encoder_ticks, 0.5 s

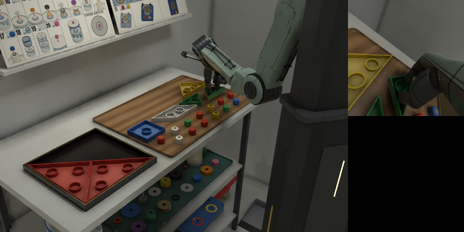R joints -16 12 90 -34 -88 66, 616 47 36, 0 0 -100, 61 -79 0, 14, tips 20 33 148, 20 80 150, 8 53 80, -13 49 72. Torso joints 704. Base. Camera -795 565 718, 85 -21 -48, -23 -97 1
1861,2186,3076,1661,1052,2794,14,20,33,148,20,80,150,8,53,80,-13,49,72,704,0,0,2048

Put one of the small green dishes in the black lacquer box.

1758,2096,3255,1682,1013,2690,0,21,38,147,21,75,149,8,54,79,-13,51,70,704,0,0,2048
